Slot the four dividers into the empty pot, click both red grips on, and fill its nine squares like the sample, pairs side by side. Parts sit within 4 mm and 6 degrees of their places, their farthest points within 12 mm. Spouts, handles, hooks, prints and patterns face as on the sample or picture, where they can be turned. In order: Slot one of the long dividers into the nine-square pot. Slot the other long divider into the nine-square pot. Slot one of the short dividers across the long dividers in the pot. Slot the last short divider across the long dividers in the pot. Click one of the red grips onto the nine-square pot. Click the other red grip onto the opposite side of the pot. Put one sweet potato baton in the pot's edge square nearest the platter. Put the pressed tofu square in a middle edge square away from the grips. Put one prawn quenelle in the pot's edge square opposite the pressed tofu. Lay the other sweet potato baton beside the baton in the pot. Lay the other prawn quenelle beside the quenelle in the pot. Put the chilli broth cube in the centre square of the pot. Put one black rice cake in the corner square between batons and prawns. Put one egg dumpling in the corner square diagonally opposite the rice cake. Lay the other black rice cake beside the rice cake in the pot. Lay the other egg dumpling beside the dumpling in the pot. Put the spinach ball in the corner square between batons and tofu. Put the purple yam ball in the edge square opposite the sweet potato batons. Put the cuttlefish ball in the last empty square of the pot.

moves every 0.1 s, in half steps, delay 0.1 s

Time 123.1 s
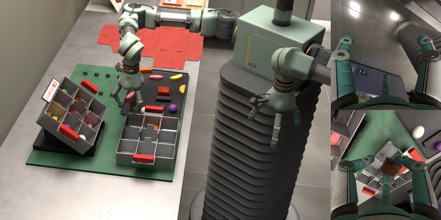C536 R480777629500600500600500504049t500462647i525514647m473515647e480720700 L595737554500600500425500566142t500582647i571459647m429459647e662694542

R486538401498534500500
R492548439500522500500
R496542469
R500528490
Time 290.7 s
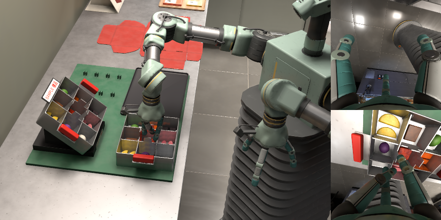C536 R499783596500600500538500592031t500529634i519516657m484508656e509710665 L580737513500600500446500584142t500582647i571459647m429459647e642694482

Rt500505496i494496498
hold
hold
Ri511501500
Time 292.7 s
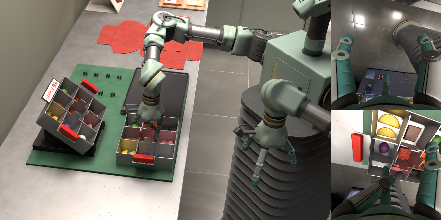C536 R499783596500600500538500592082t500533630i584548640m485508656e509710665 L580737513500600500446500584142t500582647i571459647m429459647e642694482

R502464529498512500500i506504494
R501460553496522499500i504502496e510478551
R500466588496536501500e516486589
R500476616494548501500i504503496
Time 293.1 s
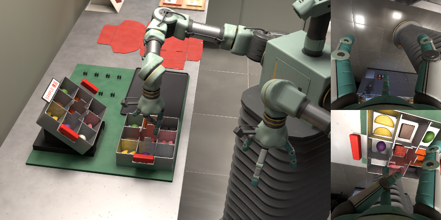C536 R499777603500600499547501588084t500533630i587550638m485508656e510707673 L580737513500600500446500584142t500582647i571459647m429459647e642694482

R500492639492558498500i504503496
R500502649492564498500
R499508653493566496500i504502496
R498512655493566496500
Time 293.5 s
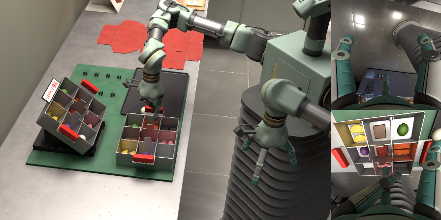C536 R498777625499600495573504568085t500533630i587551637m485508656e516710696 L580737513500600500446500584142t500582647i571459647m429459647e642694482

R498514655493566496500i504502496
R501516653493566494500
R501520649493564494500
R501528641493562494500
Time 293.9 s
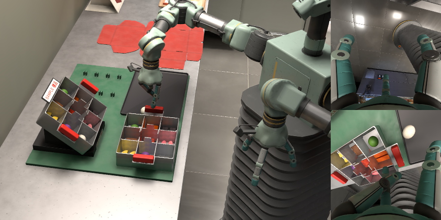C536 R497780649499600490592504538085t500533630i587550637m485508656e529717718 L580737513500600500446500584142t500582647i571459647m429459647e642694482

R501538621495552495500
R501546594495542495500
R501544562498526498500
R501538535
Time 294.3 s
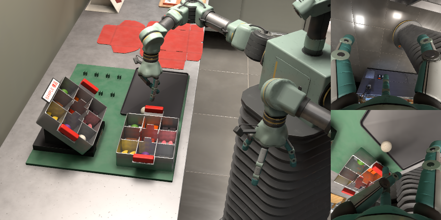C536 R497787665499599487599502514085t500533630i587550637m485508656e540723729 L580737513500600500446500584142t500582647i571459647m429459647e642694482

R501524515500506500500
hold
hold
hold
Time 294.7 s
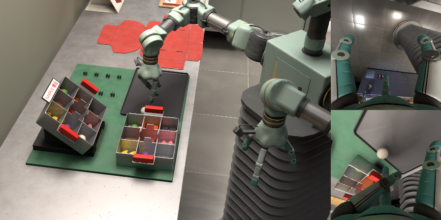C536 R497790667499599487599502511085t500533630i587550637m485508656e541723730 L580737513500600500446500584142t500582647i571459647m429459647e642694482

hold
hold
R502498498
R503498496
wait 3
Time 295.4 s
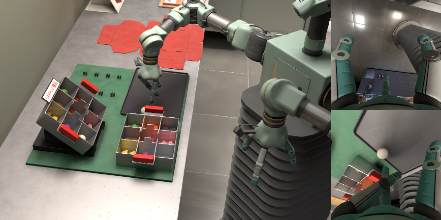C536 R497790667499599487599502511085t500533630i587550637m485508656e541723730 L580737513500600500446500584142t500582647i571459647m429459647e642694482

hold
Rt500493506
hold
Rt500493506
Rt500497501
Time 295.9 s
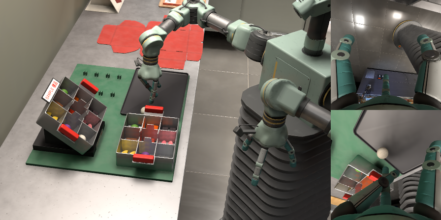C536 R497790667499599487599502511081t500528635i587550637m485508656e541723730 L580737513500600500446500584142t500582647i571459647m429459647e642694482

Rt500495502
Rt500489507
Rt500484510
Rt500483509
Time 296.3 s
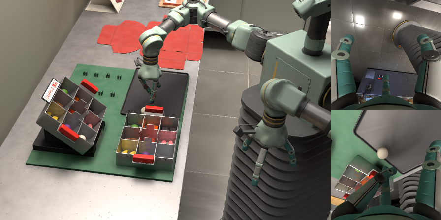C536 R497790667499599487599502511073t500516643i587550637m485508656e541723730 L580737513500600500446500584142t500582647i571459647m429459647e642694482

Rt500484508
Rt500483507
Rt500482506
Rt500484505
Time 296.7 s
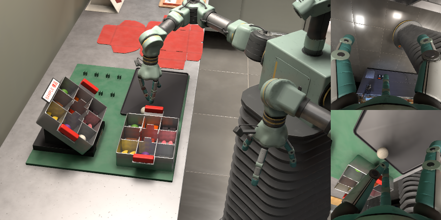C536 R497790667499599487599502511064t500497651i587550637m485508656e541723730 L580737513500600500446500584142t500582647i571459647m429459647e642694482

Rt500481504
Rt500481503
Rt500496501i501501499
R504504499t500496501
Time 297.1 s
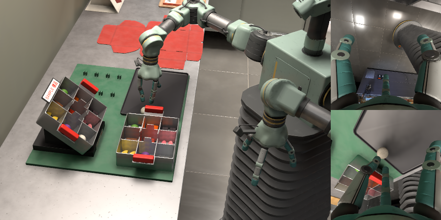C536 R497790667499599487599502511080t500474657i587550637m485508656e541723730 L580737513500600500446500584142t500582647i571459647m429459647e642694482

R504512501t500496500
R504518501t500496501i501500499
R504520501t500496500
R504514501t500496500i501500499
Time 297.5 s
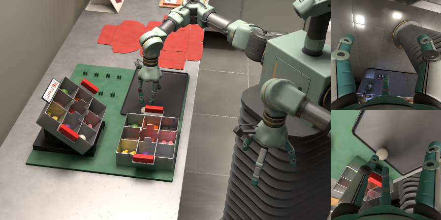C536 R497793667499599487599502511080t500471657i585549639m485508656e541724729 L580737513500600500446500584142t500582647i571459647m429459647e642694482

Rt500496500i501501499
Ri501501499
Rt500496500i501501499
R502498498t500496500
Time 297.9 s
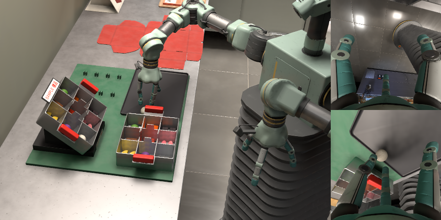C536 R497794667499599487599502511081t500467657i583548641m485508656e541724729 L580737513500600500446500584142t500582647i571459647m429459647e642694482

Ri501500499
R502498498t500498500i501500499
R504506499t500498500i501500499
R506516499t500498500i501501500
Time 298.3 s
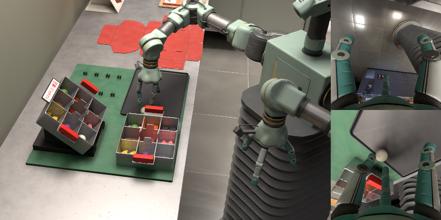C536 R497794667499599487599502511081t500463657i579546643m485508656e541724729 L580737513500600500446500584142t500582647i571459647m429459647e642694482

R508532500t500498500i501501500
R506540499t500498500
R502538498t500498500
R498530500t500498500i501500500
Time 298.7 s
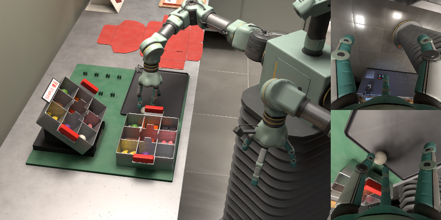C536 R498800667499599487599502511083t500461657i580546643m485508656e540725729 L580737513500600500446500584142t500582647i571459647m429459647e642694482

Rt500498500i501500500
Rt500498500
Rt500498500i501501500
Rt500498500
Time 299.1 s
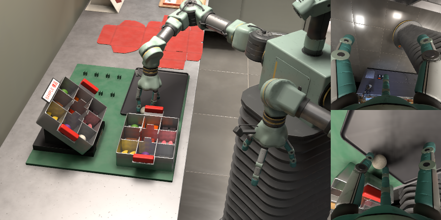C536 R497803667499599487599502511084t500459657i580546643m485508656e539725728 L580737513500600500446500584142t500582647i571459647m429459647e642694482

Rt500498500i500501500
Rt500498500i501500500
Rt500503500i501500500
Rt500503500
